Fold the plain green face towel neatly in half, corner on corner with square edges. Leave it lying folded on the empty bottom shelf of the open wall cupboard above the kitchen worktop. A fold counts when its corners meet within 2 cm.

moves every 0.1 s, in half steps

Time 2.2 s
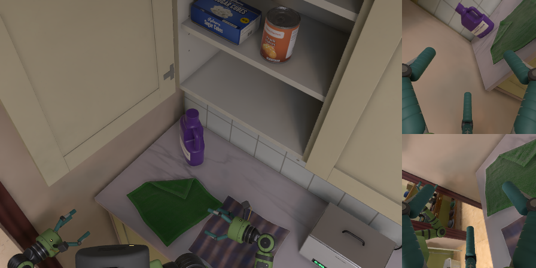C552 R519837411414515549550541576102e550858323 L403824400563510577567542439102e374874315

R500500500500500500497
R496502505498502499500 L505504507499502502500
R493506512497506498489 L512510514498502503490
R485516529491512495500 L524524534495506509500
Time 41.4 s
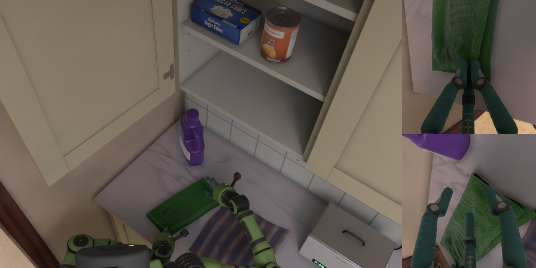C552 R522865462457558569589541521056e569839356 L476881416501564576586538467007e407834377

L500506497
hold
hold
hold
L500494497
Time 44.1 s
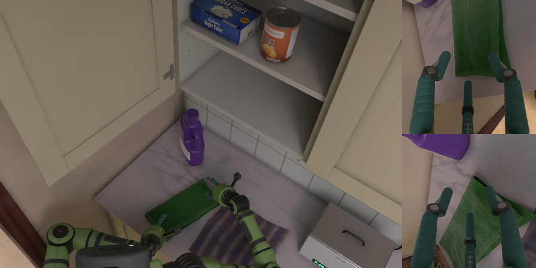C552 R522865462457558569589541521056e569839356 L473862415524563574574538444066e393820380

L460468515508572493500
L460470515508572493507
L460472512508574493500e375440452
L460472512509574492507e395422453
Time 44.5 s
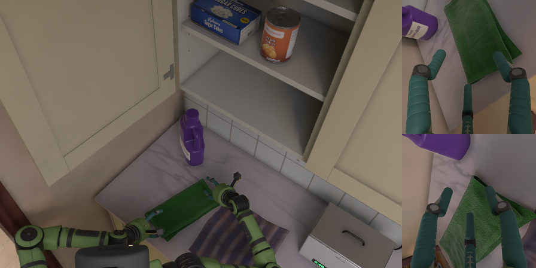C552 R522865462457558569589541521056e569839356 L467858418553559561548539421080e371812374

L459472511507574491500e425396459
L459470511507574491506e461366469
L460468512507570491500e508344483
L460466515507566491500e543348493
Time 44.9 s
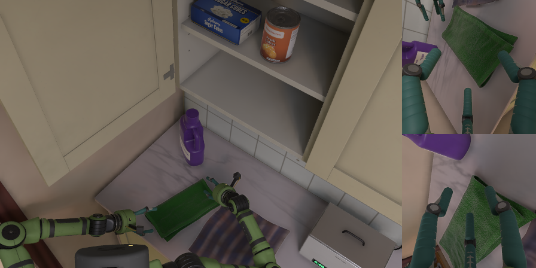C552 R521865462457558569589541521056e569839356 L461854419575554538516541410089e362794369

L467470512506554492500e556384500
L472480506504540495500e549426503
L482488501500524497500
L490494500500512497503
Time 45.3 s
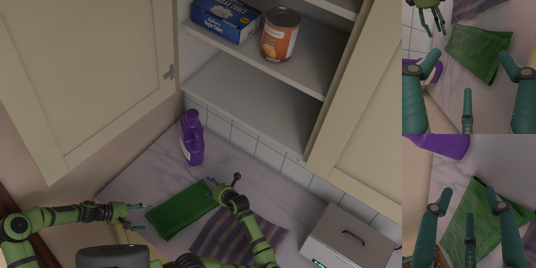C552 R522865462457558569589541521056e569840356 L456851421583550523498543410090e369779369

hold
L501500498500502500500
hold
hold
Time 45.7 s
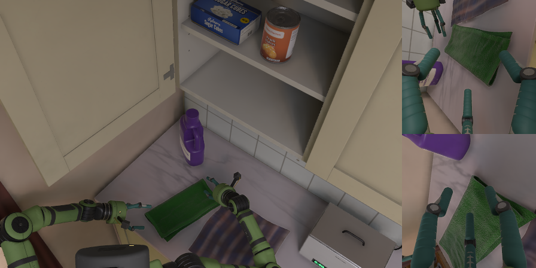C552 R522865462457558569589541521056e569840356 L456851421584550521497543410092e370778369

hold
hold
R493516502500498500500
R488534503
R483548505500496500500
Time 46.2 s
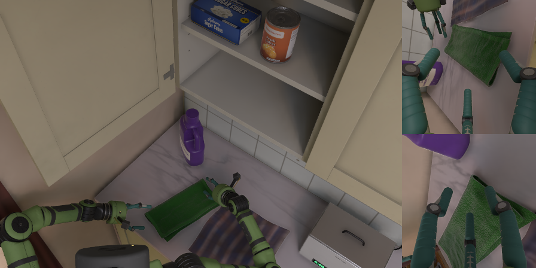C552 R521867462456558569589541522056e569840357 L456851420584550521497543410092e370778369

R481554505500494500500
R482554504
R485552503499496502500
R490542500
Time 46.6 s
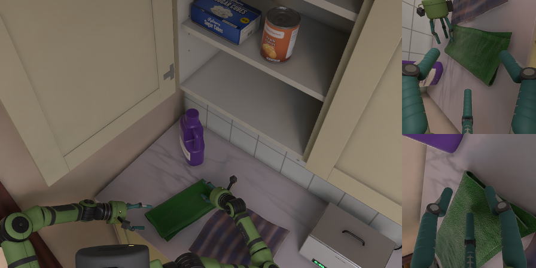C552 R518876463455558568588541524056e567842358 L456851421584550521497543410092e370778369

R496530499500498500492
R498518499
R502512497500500500490
R502510497500500500490
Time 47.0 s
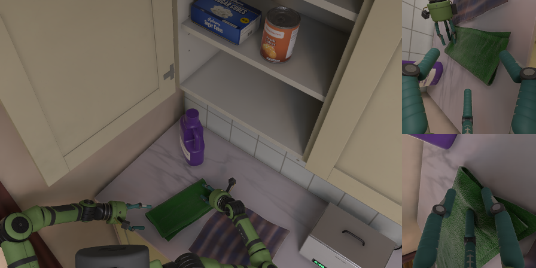C552 R517879462454557568588541525044e567843358 L456851420584550521497543410092e370778369

R502510497500500500490
R504508498498500499493
R505508497498500499490
R505508497
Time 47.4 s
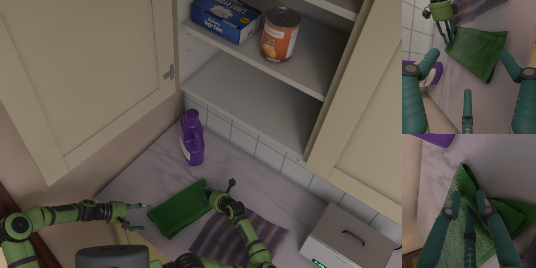C552 R518880462454557567588541525024e567843357 L456851420584550521497543410092e370778369

R504508498500500500490
R502508497
R502508497500500500493
R502508497500500500493
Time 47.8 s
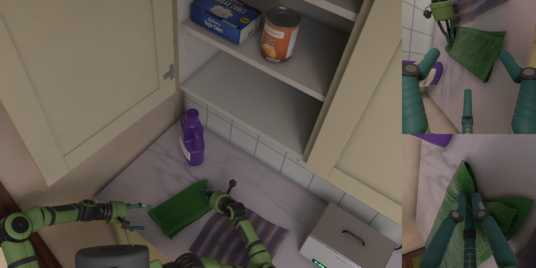C552 R518881461453557567587541525011e567844357 L456851420584550521497543410092e370778369

R501508498498500499495
R501508498498500499495
R501508498498500499495
hold
hold
